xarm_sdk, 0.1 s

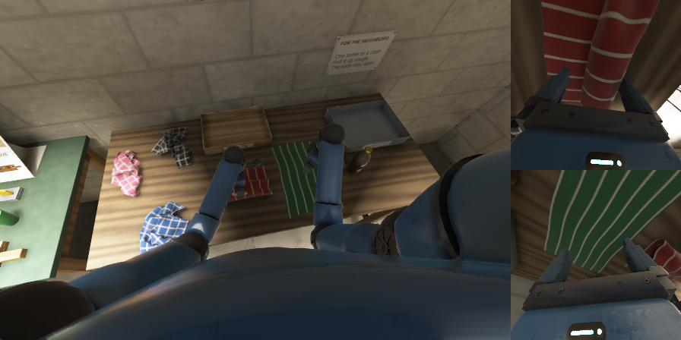R 474 -331 139, 14 0 -99, -64 77 -9, 94. L 472 -13 59, 0 0 -100, -100 0 0, 94. Base. Camera 94 -13 865, 47 -9 -88, -19 -98 0
right.set_servo_cartesian([473.6, -330.9, 139.2, -174.7, 6.1, -139.7])
right.set_gripper_position(850)
left.set_servo_cartesian([472.1, -13.5, 59.4, 180.0, -0.1, -90.1])
left.set_gripper_position(847)
base.move(0.0, 0.0, 0.0)

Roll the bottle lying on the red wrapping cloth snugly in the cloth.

right.set_servo_cartesian([473.8, -330.9, 139.1, -174.7, 6.1, -139.7])
left.set_servo_cartesian([484.7, -13.5, 65.6, 180.0, 0.0, -90.1])
left.set_gripper_position(850)
